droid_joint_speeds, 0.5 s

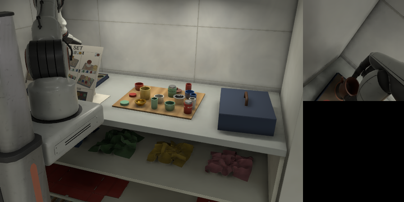R joints -38 58 57 -39 37 36, 752 489 93, 2 1 -100, 97 22 2, 33, tips 22 29 177, 22 103 178, 9 64 89, -15 60 80, -31 59 72. Torso joints 572. Base. Camera -619 -633 580, 84 36 -40, 39 -92 0

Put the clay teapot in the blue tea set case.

[-0.01, 0.04, -0.05, -0.02, 0.02, 0.02, 0.87, -0.003, 0.000, -0.002, 0.000, 0.000, 0.000, 0.000, 0.000, 0.000, 0.000, 0.000, 0.000, 0.000, 0.000, 0.000, 0.000, 0.000, 0.000, 0.000]
